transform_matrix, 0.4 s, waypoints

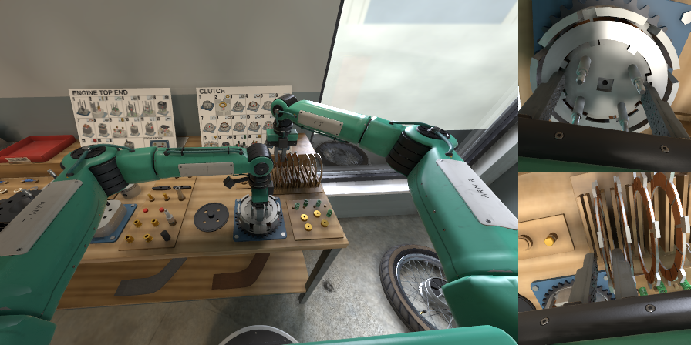R 708 -128 129, 0 0 -100, -2 -100 0, 17. L 521 -32 57, 1 0 -100, 100 0 1, 84. Base. Camera 141 -6 547, 75 -5 -65, -7 -100 0
right matrix: 1.000 -0.019 0.002 0.708 -0.019 -1.000 0.004 -0.128 0.002 -0.004 -1.000 0.129; gripper: 0.017
left matrix: 0.002 1.000 0.009 0.521 1.000 -0.002 0.000 -0.032 0.000 0.009 -1.000 0.057; gripper: 0.084
base: 0.000 0.000 0.000

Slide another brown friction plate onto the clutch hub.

right gripper: 0.000
left matrix: 0.002 1.000 0.000 0.521 1.000 -0.002 -0.009 -0.032 -0.009 0.000 -1.000 0.058; gripper: 0.074
base: 0.000 -0.001 0.000
